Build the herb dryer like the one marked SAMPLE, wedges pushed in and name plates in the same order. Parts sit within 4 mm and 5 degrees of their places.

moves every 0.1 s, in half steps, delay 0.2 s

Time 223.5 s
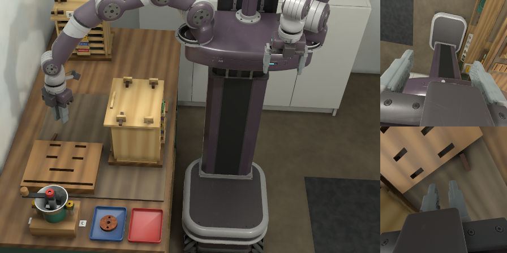C546 R399840572501599490407505538020e447736596 L583765565500600500400500503094e610670616

R467570509502472507500
R485552501
R497532497499496504500
hold
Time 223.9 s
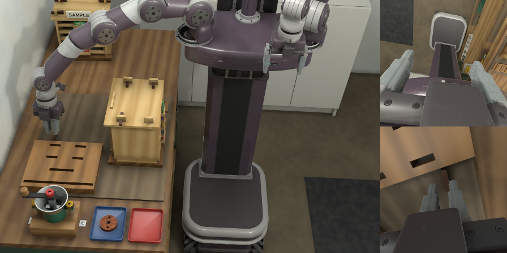C546 R391855575500600492402501517020e444755596 L583765565500600500400500503094e610670616

R502502499
hold
hold
hold
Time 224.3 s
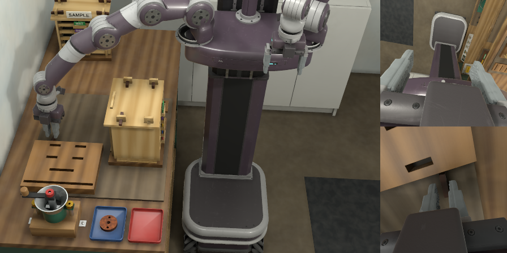C546 R391857574499600492401500517020e444757596 L583765565500600500400500503094e610670616

hold
hold
R502498499
hold
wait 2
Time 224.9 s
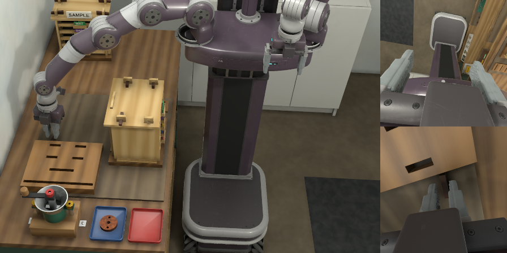C546 R391857574499600492401500517020e444757596 L583765565500600500400500503094e610670616

R502508500
R502518500502498500500
R500522500
R502520500
R502512500
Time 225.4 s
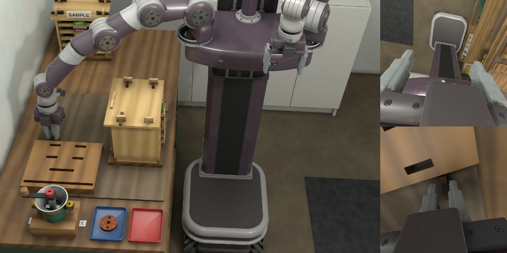C546 R391860574499600492401500516020e444761596 L583765566500600500400500503094e610670616

hold
hold
R502496500500500502480
R502498500
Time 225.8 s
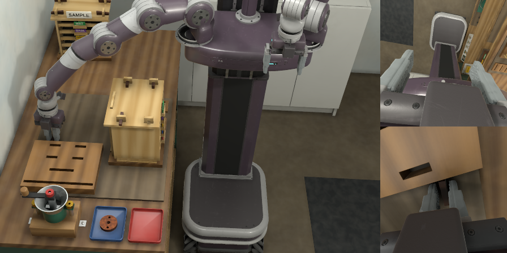C546 R391863574499600492401500516020e444763596 L583765565500600500400500503094e610670616

hold
hold
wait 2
R503480503
R505458503500504500500
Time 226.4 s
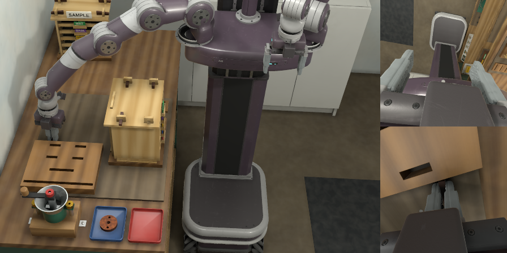C546 R391862574498600492401499516009e444763596 L583765565500600500400500503094e610670616

R520436503500522498500
R539424499500540498500
R555414495501558496500
R565412493503570495500
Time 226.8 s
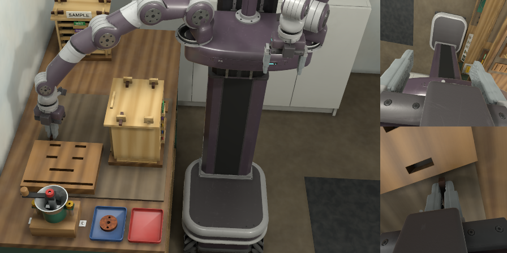C546 R393853574497600492404499527009e445747595 L583765565500600500400500503094e610670616

R570412492503574495500
R570412492503576495500
R570412492501576494500
R572414493501576494500
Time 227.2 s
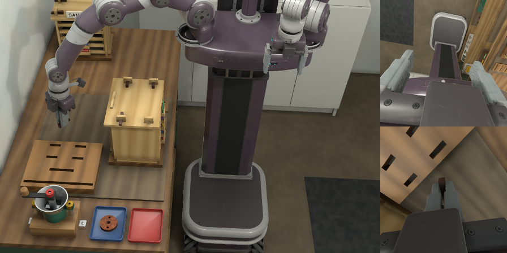C546 R406835572495600495428500569009e453724593 L583765565500600500400500503094e610670616

R572414493503576495500
R572412493503576495500
R572416493501576496500
R576422491501576496500
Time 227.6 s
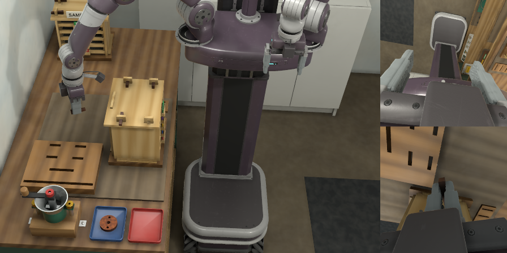C546 R421817571496600499475500597009e465706593 L583765565500600500400500503094e610670616

R582436491503576497500
R589452488503576497500
R597472488502576499500
R604488488502576500500
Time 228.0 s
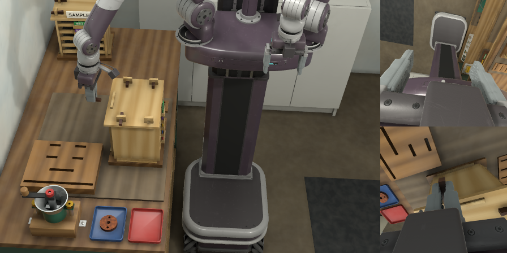C546 R437803569497600502530499595009e479693594 L583765566500600500400500503094e610670616

R610498487504576501500
R610500487504576501500
R608502487501574502500
R602504487501570502500
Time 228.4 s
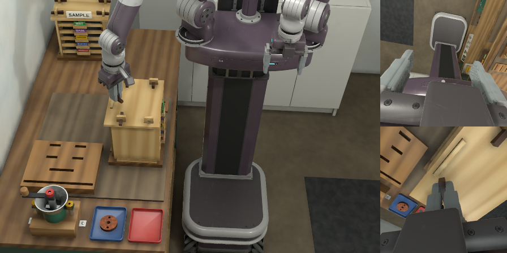C546 R459801566497600506575498566009e491688593 L583765565500600500400500503094e610670616

R581514489502554500500
R556526491500538498500
R529532492500520498500
R512532495500508500500
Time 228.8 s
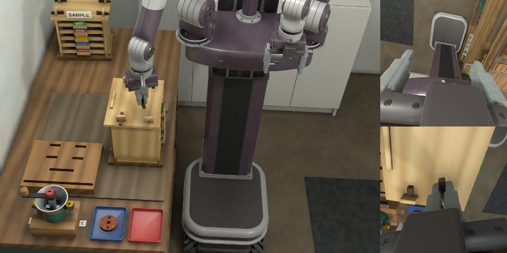C546 R477803564498600508596500527009e498689591 L583765566500600500400500503094e610670616

R503520497
hold
hold
hold
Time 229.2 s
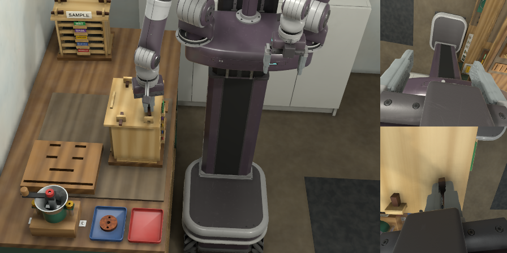C546 R479809563499600508598500521009e498691588 L583765565500600500400500503094e610670616

hold
R501504496
R502510490
R502510490
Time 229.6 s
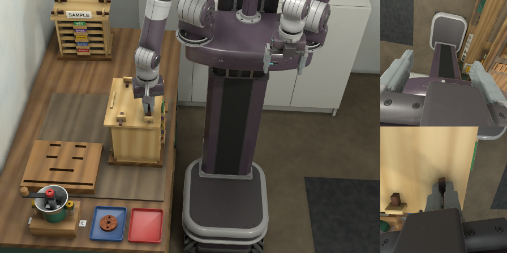C546 R479809563498600508598500521009e497692588 L583765566500600500400500503094e610670616

R501506494
R501502496
R499498494
R497498495
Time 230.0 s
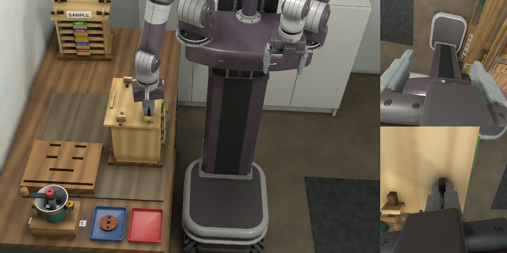C546 R479811561498600508598500521009e497693586 L583765565500600500400500503094e610670616

R496498499500502500500
R500498500500512500500
R506498499500522500500
R511498496500532502500
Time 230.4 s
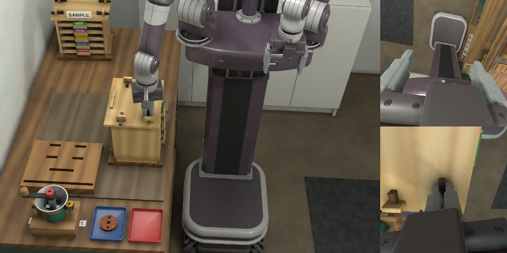C546 R479811560499600508598500520009e496693585 L583765565500600500400500503094e610670616

R511498496500534500500e507504506 Le500498500
R509498498498522500500e507506506
R504500499498508500513
hold
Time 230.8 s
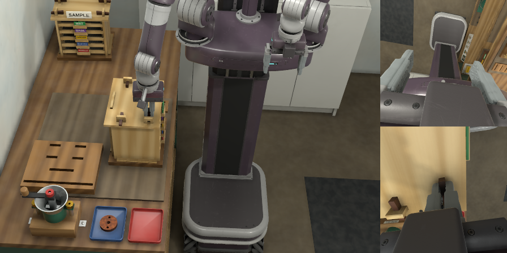C546 R480810559500600509600500498009e498694586 L583765566500600500400500503094e610670616

hold
hold
hold
hold
